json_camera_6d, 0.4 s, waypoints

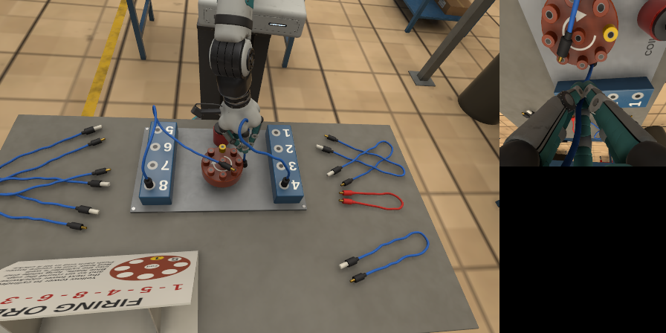R -16 -57 720, 7 59 80, 83 -48 28, 4, tips 0 -8 151, 10 -2 152, 5 9 152, -6 10 152, -10 -3 152. Base. Camera 1537, 12 -53 -84
{"arm": {"position": [-0.016, -0.057, 0.720], "rotation": [-0.549, -0.648, 0.528, 0.833, -0.479, 0.278], "gripper": 0.004, "thumb": [0.000, -0.008, 0.151], "index": [0.010, -0.002, 0.152], "middle": [0.005, 0.009, 0.152], "ring": [-0.006, 0.010, 0.152], "little": [-0.010, -0.003, 0.152]}, "base": [0.000, 0.000, 0.000]}

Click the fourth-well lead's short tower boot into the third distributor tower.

{"arm": {"position": [0.018, -0.100, 0.694], "rotation": [-0.549, -0.647, 0.529, 0.833, -0.480, 0.277], "gripper": 0.009, "thumb": [0.000, 0.009, 0.142], "index": [-0.012, 0.004, 0.141], "middle": [-0.008, -0.010, 0.141], "ring": [0.007, -0.009, 0.140], "little": [0.012, 0.004, 0.141]}, "base": [0.000, 0.000, 0.000]}
